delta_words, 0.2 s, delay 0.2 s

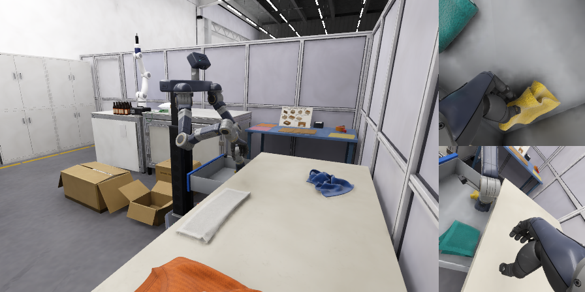R 114 414 1347, 9 100 5, 61 -9 78, 60, tips 15 9 124, 21 84 125, 4 85 125, -12 84 122, -28 87 109. L 187 647 1691, 45 47 76, 13 -88 46, 3, tips 15 -32 125, 21 -50 125, 4 -49 126, -12 -47 122, -27 -49 109. Base. Camera 1346, 0 25 97, 100 -1 0

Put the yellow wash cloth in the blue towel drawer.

R right 0 open 1t500500500i500500500m500500500r500500500l500499500 L right 1 away 1 tipaway 0 close 3t505457479i497523488m501512494r500500500l500500500 B500500500
